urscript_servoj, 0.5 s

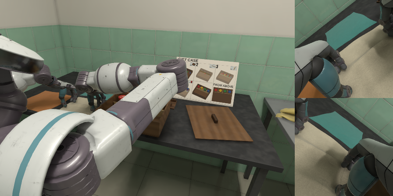R joints 140 24 -104 112 55 -78 95, 743 80 801, 5 0 -100, 100 1 5, 53, tips 22 21 152, 29 93 155, 6 95 154. L joints 108 65 -67 118 58 -69 45, 756 279 805, 3 0 -100, -99 15 -3, 48, tips 21 -24 153, 30 -92 155, 6 -92 155. Torso joints 227. Base. Camera -124 -430 1334, 88 20 -43, 23 -97 3
servoj([2.4388, 0.4152, -1.8155, 1.9610, 0.9594, -1.3574, 1.6630]) # right
rq_move(142) # right
set_thumb([0.022, 0.021, 0.152]) # right
set_index([0.029, 0.093, 0.155]) # right
set_middle([0.006, 0.095, 0.154]) # right
servoj([1.8924, 1.1426, -1.1659, 2.0578, 1.0146, -1.2054, 0.7788]) # left
rq_move(153) # left
set_thumb([0.021, -0.024, 0.153]) # left
set_index([0.030, -0.092, 0.155]) # left
set_middle([0.006, -0.092, 0.155]) # left
set_torso([0.227])
set_base([0.000, 0.000, 0.0000])

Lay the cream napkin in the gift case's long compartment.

servoj([2.4376, 0.4148, -1.8171, 1.9630, 0.9566, -1.3573, 1.6653]) # right
rq_move(233) # right
set_thumb([0.024, 0.053, 0.146]) # right
set_index([0.029, 0.073, 0.150]) # right
set_middle([0.006, 0.086, 0.152]) # right
rq_move(152) # left
set_index([0.031, -0.092, 0.155]) # left
set_base([0.000, 0.000, 0.0001])
